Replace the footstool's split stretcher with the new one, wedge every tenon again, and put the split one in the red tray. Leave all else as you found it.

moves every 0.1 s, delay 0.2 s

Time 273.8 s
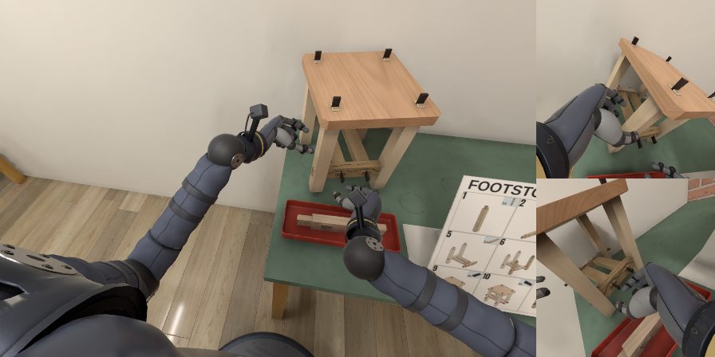C551 R550625344468552579592498539010t515529625i515565625m506543574r490540566l479539560e605605248 L526602367590543506506500400037t515489625i515418626m507457574r490460566l478461559e437623288 E522551

R506514511504519500500e464518506
R506513510503517501500e461520501
R503509506502511501500e473514499
Re489505500
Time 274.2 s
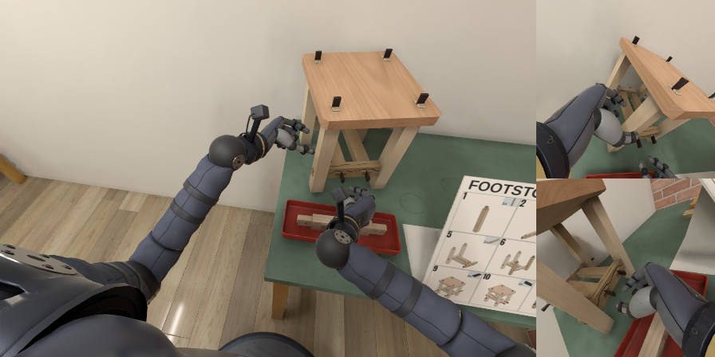C551 R554630349491547588599498512010t515529625i515565625m506543574r490540566l479539560e592613251 L526602367590543506506500400037t515489625i515418626m507457574r490460566l478461559e438623288 E522551

hold
hold
hold
hold
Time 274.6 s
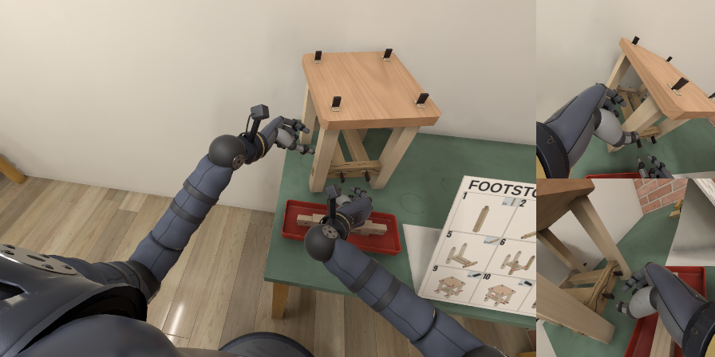C551 R555632351499545589600498502010t515529625i515565625m506543574r490540566l479539560e585616251 L526602367590543506506500400037t515489625i515418626m507457574r490460566l478461559e438623288 E522551

R499500500 L499500500
R499500501 L499500500
hold
hold
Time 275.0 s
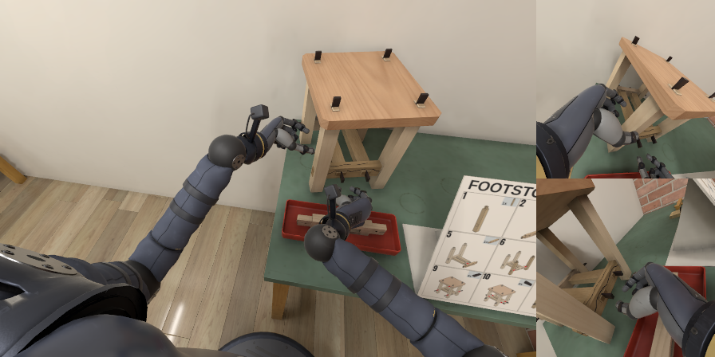C551 R555633351499546589600498502010t515529625i515565625m506543574r490540566l479539560e585616251 L526602367590543506506500400037t515489625i515418626m507457574r490460566l479461559e438623288 E522551

hold
L509504500
L518509501
L521510501501500499500
L519509501
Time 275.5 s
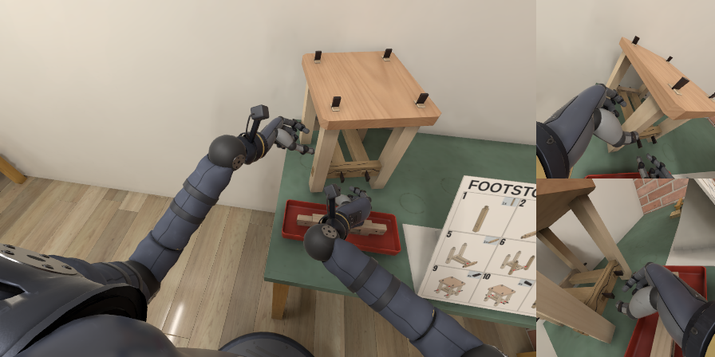C551 R555632351499546589600498502010t515529625i515565625m506543574r490540566l479539560e585616251 L527602367590543506506500400037t515489625i515418626m507457574r490460566l478461559e439623288 E522551

L516508501
L513506501e508499502
L508503500e502499503
hold
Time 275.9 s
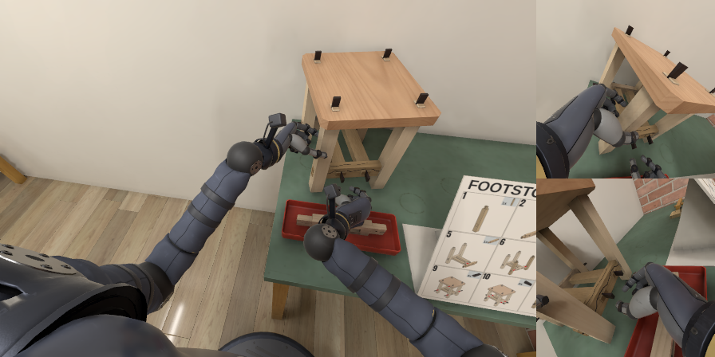C551 R555632351499546589600498502010t515529625i515565625m506543574r490540566l479539560e585616251 L535606368591542506506501400037t515489625i515418626m507457574r490460566l479461559e445624287 E522551

hold
hold
Lt500493500i500505500
hold
Lt500493500i500505500
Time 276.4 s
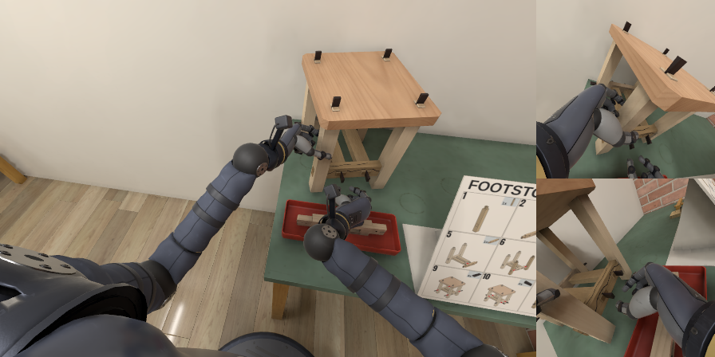C551 R555633351499546589600498502010t515529625i515565625m506543574r490540566l479539560e585616251 L538607368591542506506501400037t515489625i515418626m507457574r490460566l478461559e446624288 E522551

Lt500496500i500505500
Lt500496500i500505500
Lt500496500i500506500
Lt500495500i500506500
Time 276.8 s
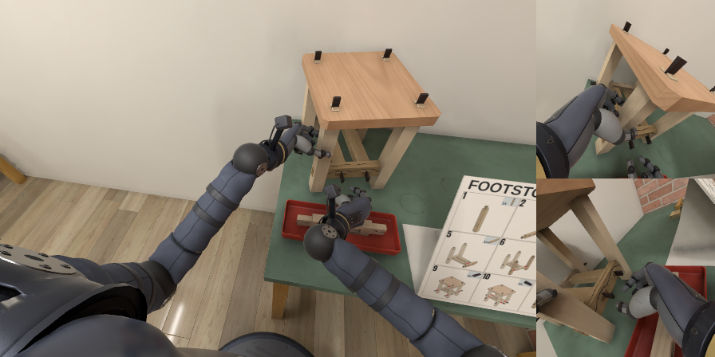C551 R555633351499546589600498502010t515529625i515565625m506543574r490540566l479539560e585616251 L538607368591542506506501400027t515482625i515424626m507457574r490460566l478461559e446624288 E522551

Lt500495500i500506500
L500500500t500494500i500501500
Lt501490498i501511498m500500499r500500499
Lt502480494i503521494m500500497r500500497l501499498
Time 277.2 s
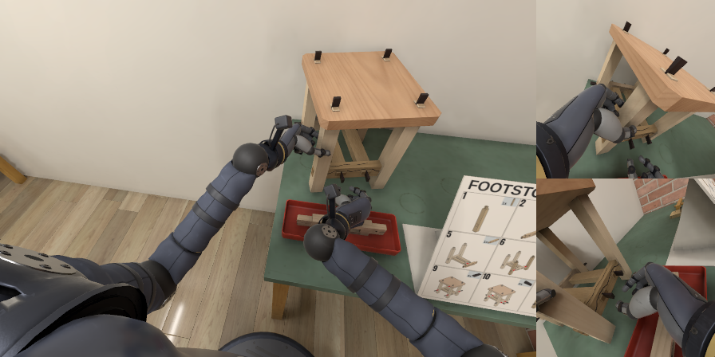C551 R555633351499546589600498502010t515529625i515565625m506543574r490540566l479539560e585616251 L537607368591542506506501400019t515477625i515429626m507457574r490460566l479461559e446624288 E522551

Lt503472490i505530489
Lm500500497r500500497l501499497
Lt502471490i503530489m500500497r500500497
L500498500500500500500m500500497l500500498
Lm500500497r500500497l500500498
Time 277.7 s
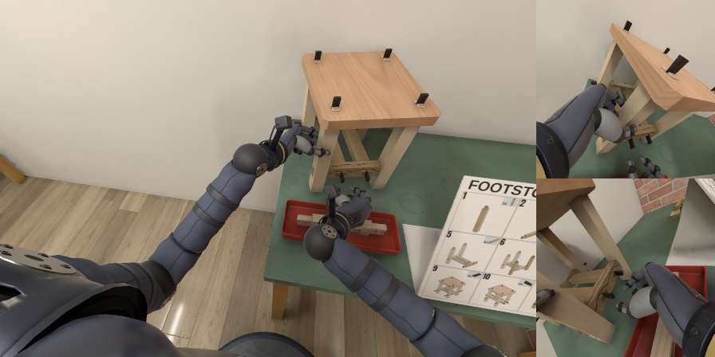C551 R555633351499546589600498502010t515529625i515565625m506543574r490540566l479539560e585616251 L538607368591542506506500400017t516476624i516431625m507457570r490460562l479460556e446624287 E522551

hold
R499501503501500500500 Lt504471490m500500497r500500497l500499498
R499502510504501501500
R499503515505501501500 Lm500500497r500499498l500499498
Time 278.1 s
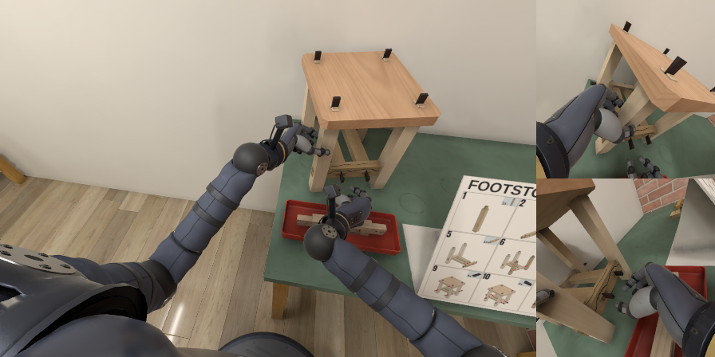C551 R555633351499545589600498502010t515529625i515565625m506543574r490540566l479539560e585616251 L538607368591542506506500400017t514476624i514431625m507457567r490460560l479460554e446624288 E522551

R500502515504501500500
R499501512503500500500
R499499511 Lm500499499r499499499l500499499
R500499508
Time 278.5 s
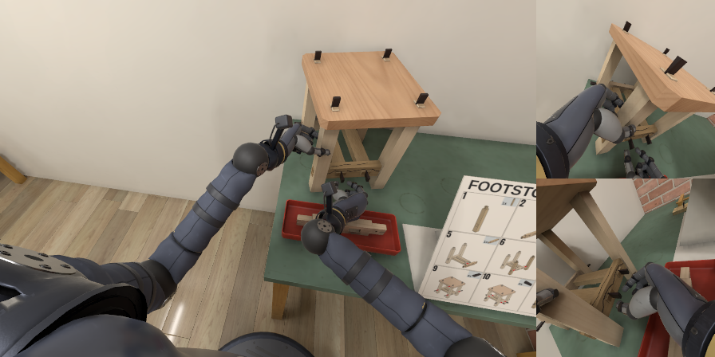C551 R554633357499540592600499501010t515529625i515565625m506543574r490540566l479539560e582616253 L538607368591542506506500400017t515476624i514431625m507457564r491459557l478459552e446624288 E522551

R500499504
Lm500499499r500499499
hold
hold
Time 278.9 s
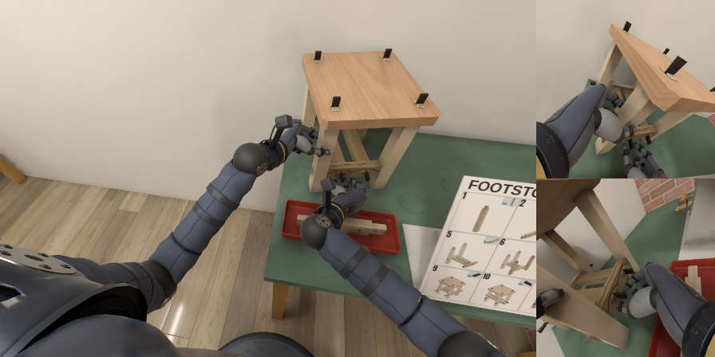C551 R554633360499539592600499501010t515529625i515565625m506543574r490540566l479539560e581615255 L538607368591542506506500400017t515476624i514431625m507456564r490458557l478458551e446624288 E522551

Rt500506500i500495500
hold
Rt500506500i500495500
Rt500505500i501494500
Rt500505500i501495500
Rt500505500i501494500
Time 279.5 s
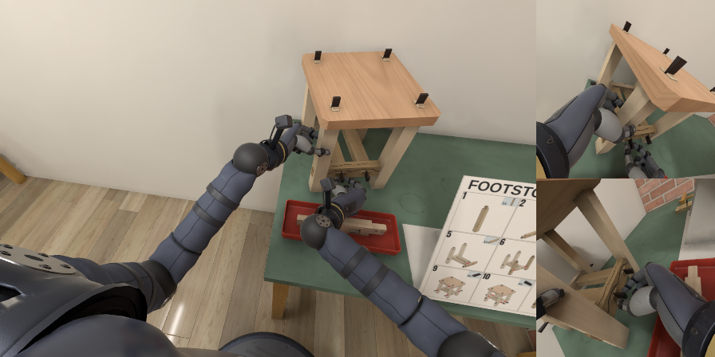C551 R554633360499539592600499501003t515534625i516560626m506543574r490540566l479539560e580615255 L538607368591542506506500400018t515476624i514431625m507455563r490458556l478458551e446624288 E522551

Rt500506500i501494500
Rt500503499i500496499r500500499
Rt501508497i501492497m500500498r500500498l500501498
Rt501511495i502489495m500500497r500500497l501500497
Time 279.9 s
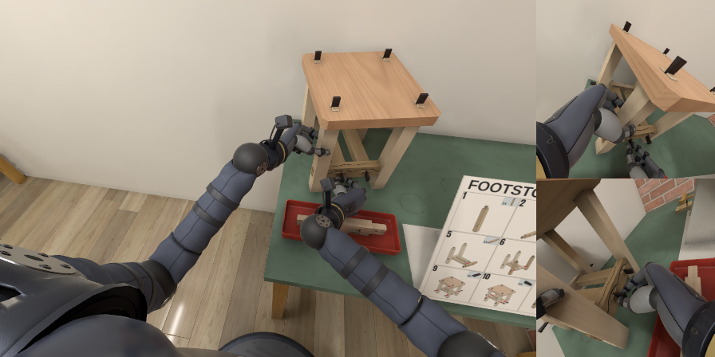C551 R554633360499539592600499501000t515538625i516556626m506543574r490540566l479539560e581615255 L537607368590542506506500400018t515476624i515431625m507455563r490458556l478458551e446624288 E522551

Ri502490496m500500497r500500497l501501497
Rt501512496i502488496m500500497r500500497l501501497
Rm500500497r500500497
Rt501511497m500500497r500500497l500500498
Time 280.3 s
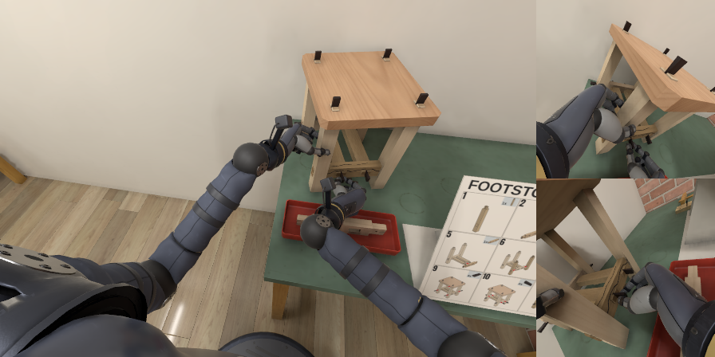C551 R554633359499539592600499501000t515539624i517555626m506543571r490540564l479539557e581615255 L537607368590542506506500400018t515476624i515431625m507455563r490458556l478458551e446624288 E522551

Rm500500497r500500497l500500498
R500500499
R500500496m500500497r500501497l500501498
R500501493
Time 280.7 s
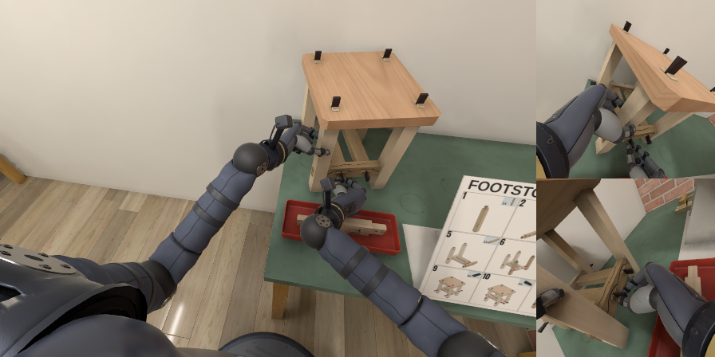C551 R554633359499539592600499501000t515539625i516555626m506543568r490540560l479540554e580615255 L537607368590542506506500400018t515476624i515431625m507455563r490458556l478458551e446624288 E522551

R500501489m500500497r500501498l500501498
R501501486e506501493
R501501485m500501498r500501499l500501499
R501501488
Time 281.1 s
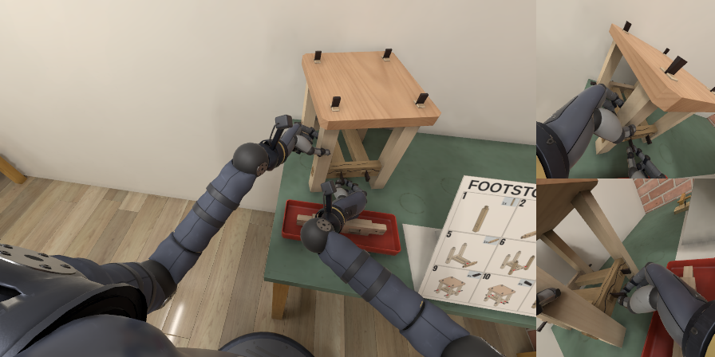C551 R554634356499539592600499501000t515539625i516555626m506544564r490541557l478541552e582616252 L537607368591542506506500400018t515476624i515431625m507455563r490458556l478458551e446624288 E522551

hold
Rm500501499r499501499
hold
hold
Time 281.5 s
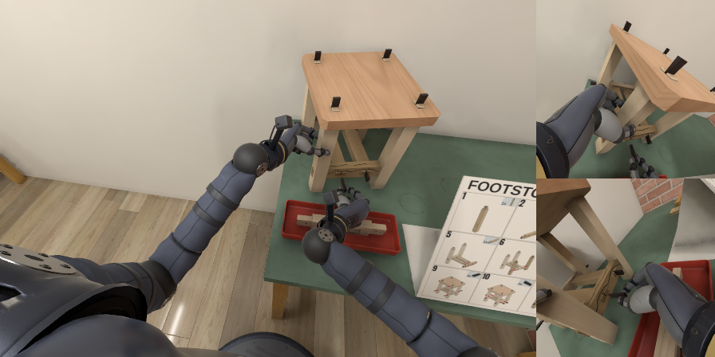C551 R555634352499539592600499501000t515539625i516555626m506545563r490542557l478542551e584617250 L537607368590542506506500400018t515476624i515431625m507455563r490458556l478458551e446624288 E522551

R503485496495496497500
R507470492490491494500e526489500
R510463491488489492500e532484502
R511463491488488491500e531482503
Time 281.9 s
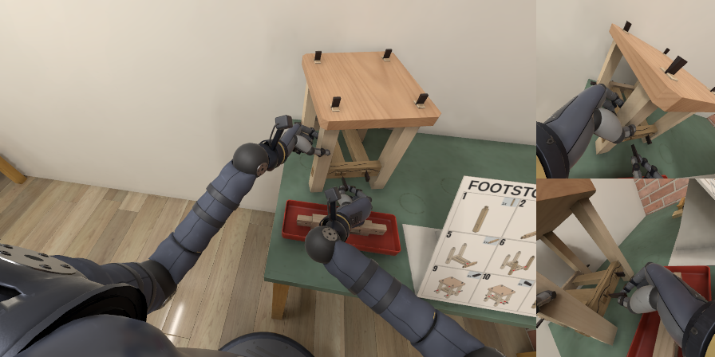C551 R555630351497544590600496505000t515539625i516555626m506545562r490543556l478542551e585616250 L538607368591542506506500400018t515476624i515431625m507455563r490458556l478458551e446624287 E522551

R512462493488488491500e529479504
R514462493488489491500e528477505
R515463493488488492500e528474506
R517462494488488492500e528472505
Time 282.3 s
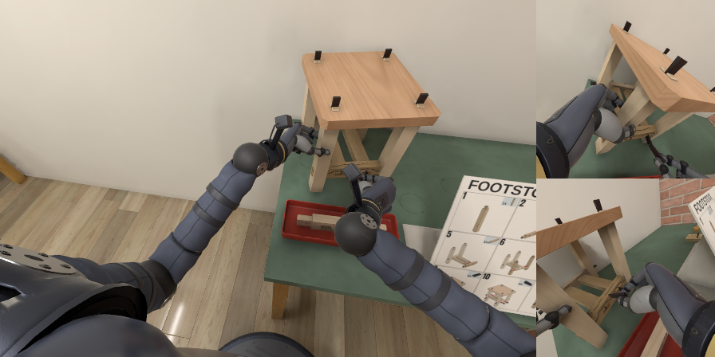C551 R560615347489560579596486524000t515539625i516554626m506545562r490543556l478542551e599609251 L537607368590542506506500400018t515476624i515431625m507455563r490458556l478458551e446624288 E522551

R520461495488488491500e528469505
R522461495488488491500e527467503
R525462495488487491500e528465500
R529461496489487491500e528464496
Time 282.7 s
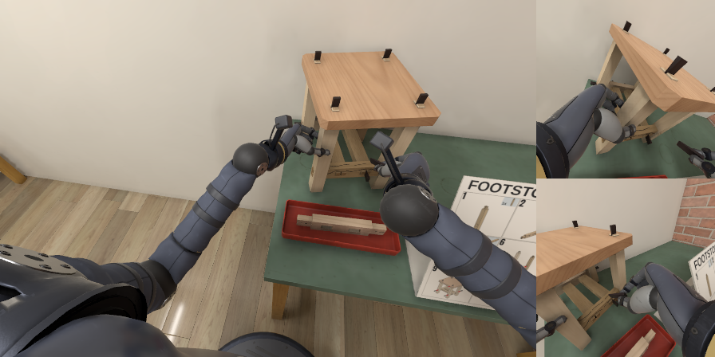C551 R568599344485575565588481543000t515539625i516554626m506545562r490543556l478542551e610597253 L537607368591542506506500400018t515476624i515431625m507455563r490458556l478458551e446624288 E522551

R534462497489487492500e527463491
R539462498490487493500
R543466498491488493500
R546470497493489494500
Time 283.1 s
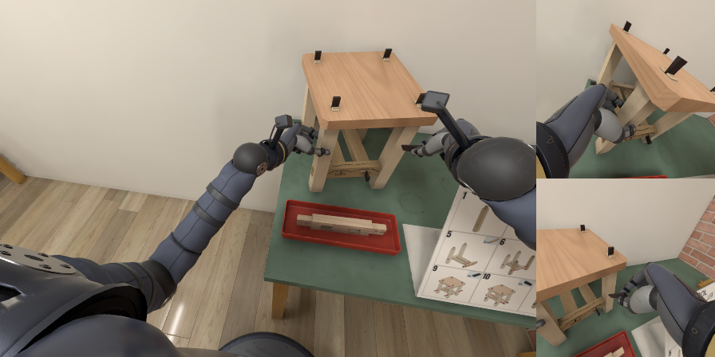C551 R581583342484586548575479562000t515539625i516554626m506545562r490543556l478542551e622582252 L537607368590542506506500400018t515476624i515431625m507455563r490458556l478458551e446624288 E522551

R549474497495490495500
R551478497496490496500
R552483495497491497500
R553486493499492498500
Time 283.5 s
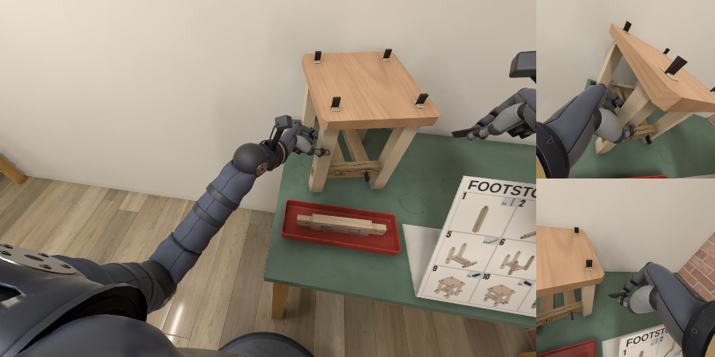C551 R601571340485592537562480576000t515539625i516554626m506545562r490543556l478542551e631570243 L537607368591542506506500400018t515476624i515431625m507455563r490458556l478458551e446624288 E522551

R553489491500492499500e510487470
R553492488500493499500
R553495485500494499500
R552498483500494499500
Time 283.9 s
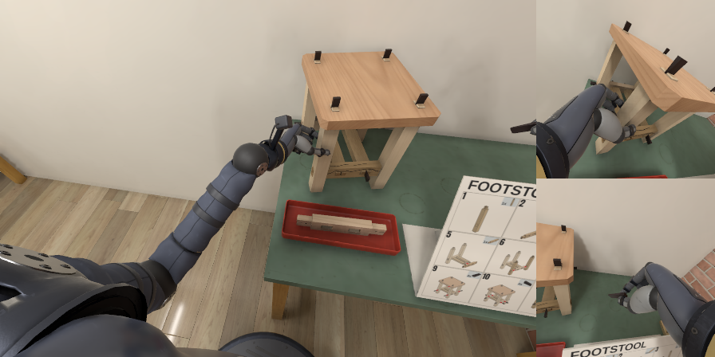C551 R624566337482593533552480583000t515539625i516554626m506545562r490543556l478542551e636564231 L537607368590542506506500400018t515476624i515431625m507455563r490458556l478458551e446624288 E522551

R551499480501494499500
R550500477501494499500t503512496
R548502474500495499500
R547503473500495499500
